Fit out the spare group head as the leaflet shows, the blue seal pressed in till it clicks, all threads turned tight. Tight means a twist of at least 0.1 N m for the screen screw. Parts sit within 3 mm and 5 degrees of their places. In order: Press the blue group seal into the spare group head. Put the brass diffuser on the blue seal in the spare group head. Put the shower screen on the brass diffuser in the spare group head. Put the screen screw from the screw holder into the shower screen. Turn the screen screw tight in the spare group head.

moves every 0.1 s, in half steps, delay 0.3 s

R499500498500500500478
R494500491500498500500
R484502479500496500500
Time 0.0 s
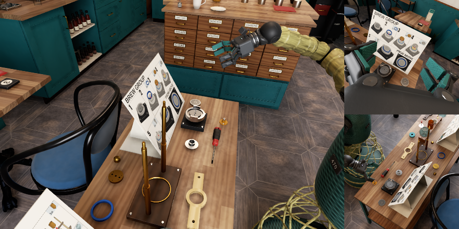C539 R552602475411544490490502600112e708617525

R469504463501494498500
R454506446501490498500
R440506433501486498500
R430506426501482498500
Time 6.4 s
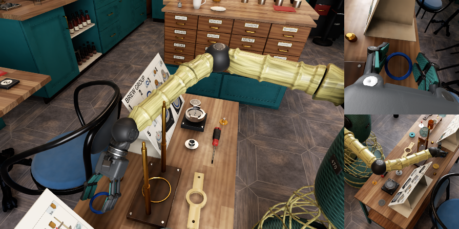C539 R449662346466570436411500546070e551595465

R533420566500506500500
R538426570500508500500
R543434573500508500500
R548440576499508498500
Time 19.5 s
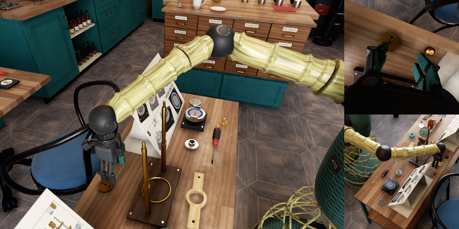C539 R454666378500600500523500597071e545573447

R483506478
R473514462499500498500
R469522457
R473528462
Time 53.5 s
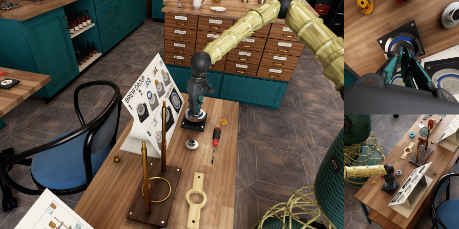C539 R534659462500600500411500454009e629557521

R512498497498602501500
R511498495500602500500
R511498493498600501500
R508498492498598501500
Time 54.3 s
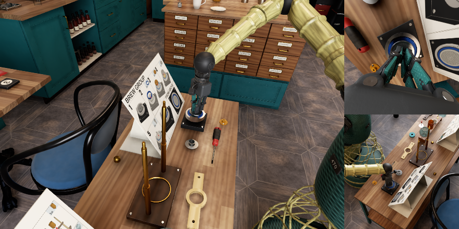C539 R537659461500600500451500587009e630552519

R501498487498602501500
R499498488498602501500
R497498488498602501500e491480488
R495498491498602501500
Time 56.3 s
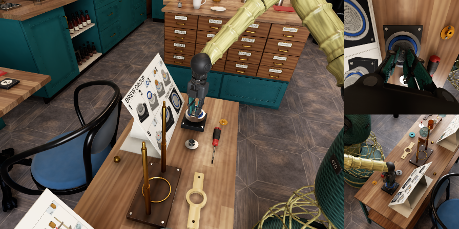C539 R534659457500600500590500456020e620533506

R509500504500396500500
R507500504500398500500
R508500506502398499500
R506500507502398499500e515530519
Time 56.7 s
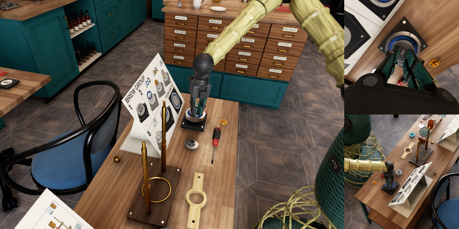C539 R536659457500600501594500533020e623540512

R504498507502398499500e515532519
R503500510500398500500
R500500508502400499500
R500500506502402499500
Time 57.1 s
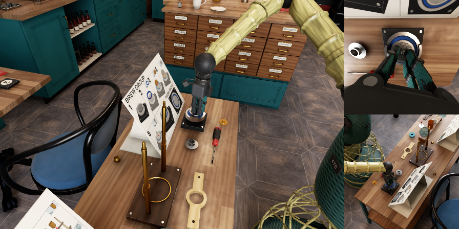C539 R537659458500600500544500590020e627546516

R496498507502402499500
R496498507502402499500
R493500506501402498500
R493500504499402498500
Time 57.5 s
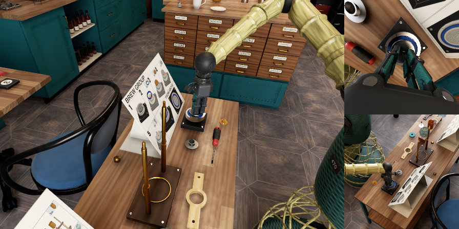C539 R538659460500600500470500595020e630551519

R493500504500402500500
R492500502502400501500
R490498501502398499500e495516505
R491500496502398499500
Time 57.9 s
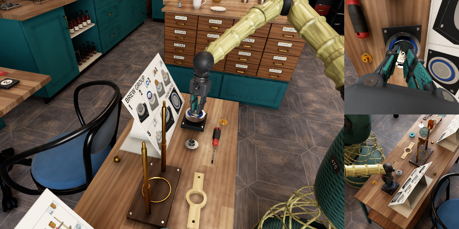C539 R536659461500600500413500550020e630554520

R491500496500398500500
R493500496500398500500
R492498494502398499500
R494500491502398499500
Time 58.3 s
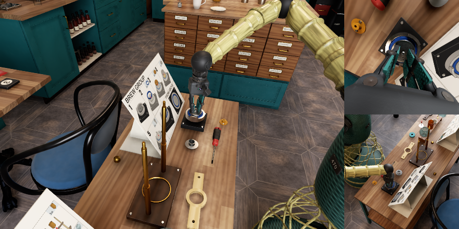C539 R534659462500600500403500476020e629558521

R495502491502398499500
R497500490500398500500
R499500488500398500500
R499500490502412499500
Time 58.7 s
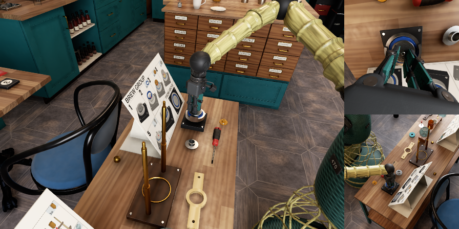C539 R533659461500600500448500415020e627559521

R500500492502430499480
R501500496500456500500
R501500498500480500500
hold
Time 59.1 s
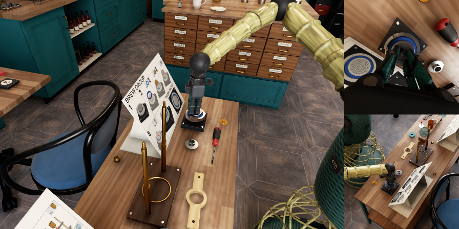C539 R532659459500600500518500402020e626560521

hold
hold
R501500502498544501500e505504503
R500500506498588501500
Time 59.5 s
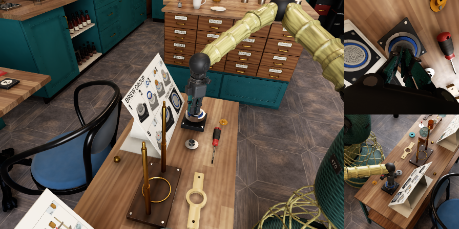C539 R532659458500600500539500408009e626561521

R502500508498604501500
R504500507500604500500
R506500507500604500500
R508498506498606501500
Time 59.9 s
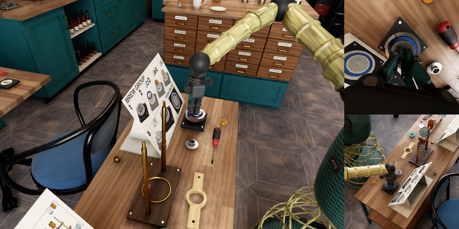C539 R532659459500600500508500400009e626561521

R507498504498604501500
R509498504498604501500e509496502
R511498501498604501500e509498502
R513498501498604501500e508494500
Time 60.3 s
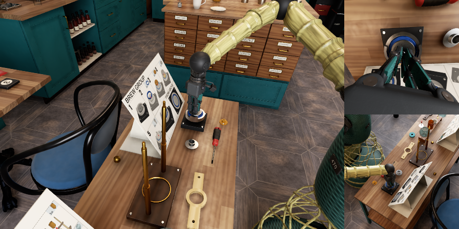C539 R533659461500600500436500423009e628559521

R512498499498604501500e508490498
R512498497498604501500e508488498
R511498495498604501500e503488495
R511498493498602501500e501488496
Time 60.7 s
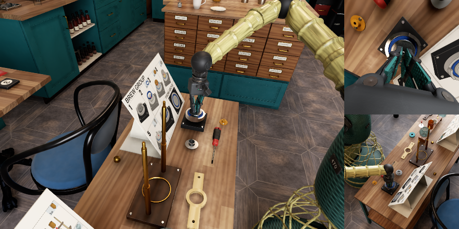C539 R535659462500600500400500490009e629557521

R508498492498602501500e501488496
R508498490498600501500e498486494
R506498490500598500500e496486493
R505498488498600501500e495482491
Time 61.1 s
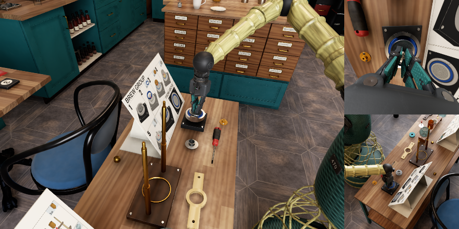C539 R537659461500600500422500562009e630554520

R503498487498602501500e495476489
R501498487500602500500e488478487
R499498488499604502500e490480486
R497498488499604502500e490476486
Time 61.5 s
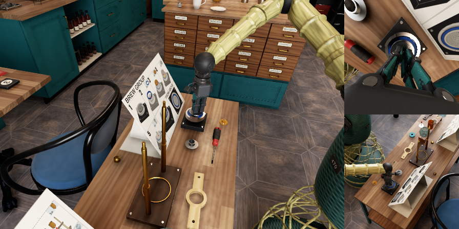C539 R538659460500600500485500599009e629551519

R495498489501604502500
R495498491501604502500
R494498491499604502500
R492498494499604502500
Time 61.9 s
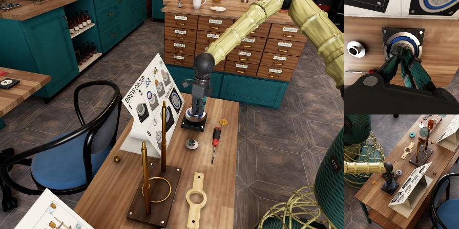C539 R537659458501600500558500581009e626546516

R493498496501606502500
R491498496501606502500
R493498498501600502500
R494498500501580502500
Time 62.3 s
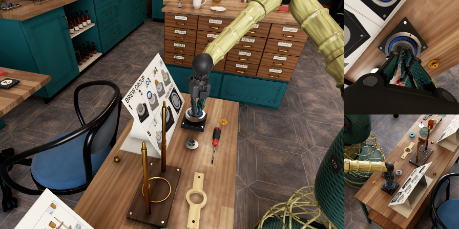C539 R535659457501600500599499517009e623540511

R498498499500556500510
R499498498500528500500
hold
R501502498501502502500
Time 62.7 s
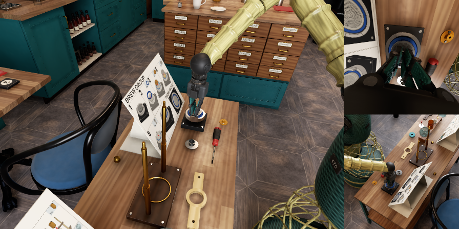C539 R533659457500600500586500449009e619533506

R501500498501484502500
R503500497502442499500e512524520
R507498496502406499500
R510498497500394500500
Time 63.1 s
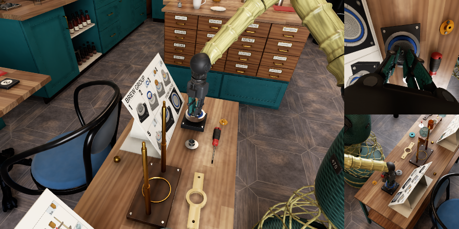C539 R533659457500600500579500439019e619532505

R510500499500394500500
R511500501502396499500
R509500504502396499500
R507500504502398499500
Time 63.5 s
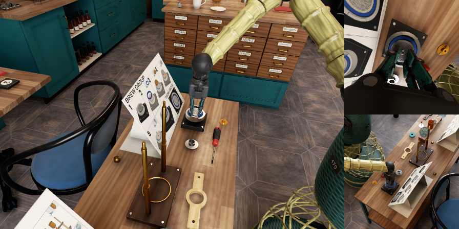C539 R535658456500600500600500494019e622538510

R508500506500398500500
R506498507500398500500
R505498509502398499500
R502500508502398499500e511528516
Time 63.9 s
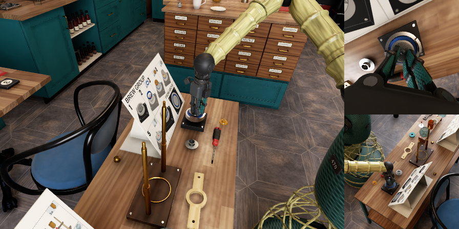C539 R537659457500600500575500566019e625544514

R500500506502400499500
R500500508500402500500
R496498509500404500500
R496500507502402499500
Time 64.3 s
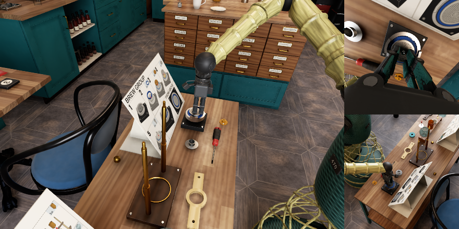C539 R538658459500600500508500600019e629549518

R493500506502402499500
R493500504502402499500
R493500504502400499500
R492498502502400499500
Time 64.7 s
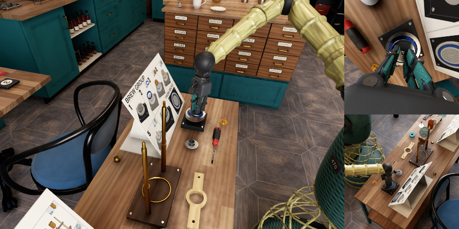C539 R537659461500600500438500578019e630554520

R489498499500398500500e495518505
R491500496500398500500e495520505
R491500496502398499500
R493500496502398499500
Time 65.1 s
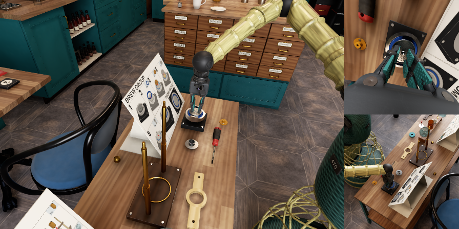C539 R535658462500600500401500514019e630556521

R492498494502398499500
R494500491502398499500
R495502491500398500500
R497502490500398500500
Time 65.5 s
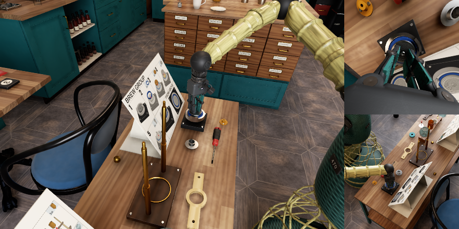C539 R533658461500600500419500441019e628559522

R499500490502398499500
R499500490502410499500
R500500492500430500480
R503500495500456500500
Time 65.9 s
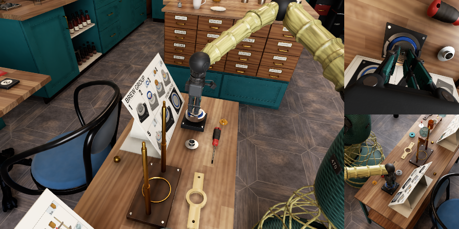C539 R532659460500600500483500401019e627560522

R501500498500482500500
hold
R501500498500500500500
hold
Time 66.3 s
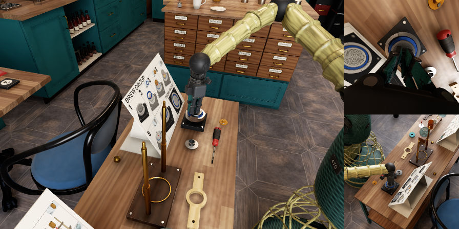C539 R532659458500600500536500407010e626561522

hold
R501500502500544500500e503506503
R500500506498588501500
R502500508498604501500
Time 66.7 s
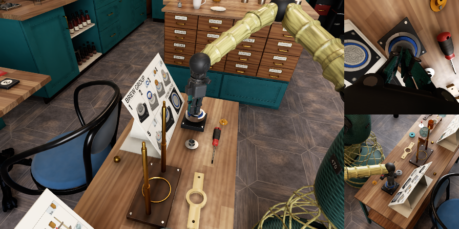C539 R532659458500600500538500408009e626561522

R504500507500604500500
R506500507500604500500
R506500507498604501500
R507500504498604501500
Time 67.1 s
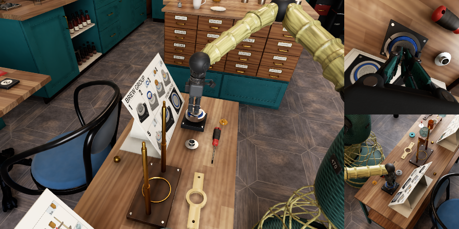C539 R532659460500600500479500402009e627561522

R509500504500604500500
R511500501499602498500
R510500499498604501500
R512500499498602501500
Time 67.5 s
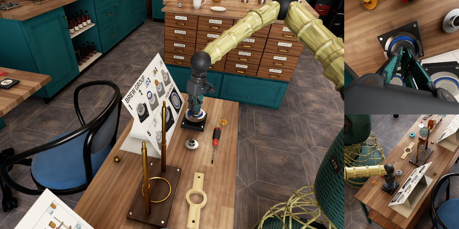C539 R533659462499600500416500445009e628559522

R512500497498602501500
R511498495498604499500
R511498493498602499500
R508498492498598501500
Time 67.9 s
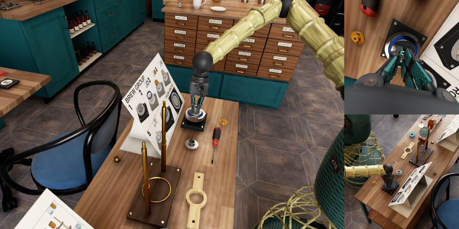C539 R535659462499600500402499520009e630557521

R508498490500598500500
R505498488498598499500e494488493
R503498489498598501500e496490495
R503498489498600501500
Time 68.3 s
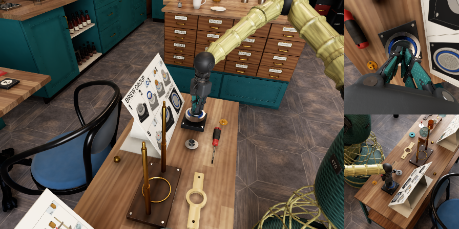C539 R537659461499600500443499582009e630554520

R501498487498602501500
R499498488498604501500
R497498488498602501500
R495498489498602501500
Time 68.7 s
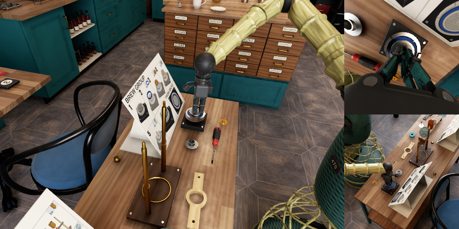C539 R538659459500600500514500599009e629550518

R494498491498602501500
R494498491500602500500
R492498494500602500500
R493498496501604502500e486474481
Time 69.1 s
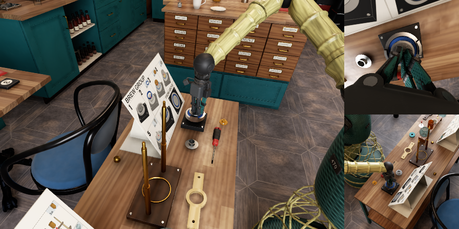C539 R536659457500600500580500560009e626545515

R491498498501606502500
R491498498498600501500
R494498500500580500500
R498498499500554500511
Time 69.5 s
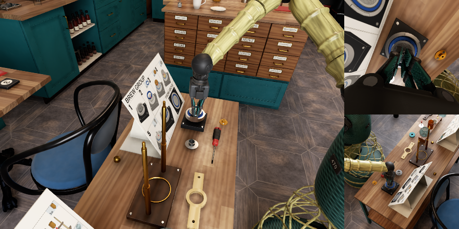C539 R534659457500600500599500487009e622539510

R499498498500526500500
hold
hold
R501500498500482500500
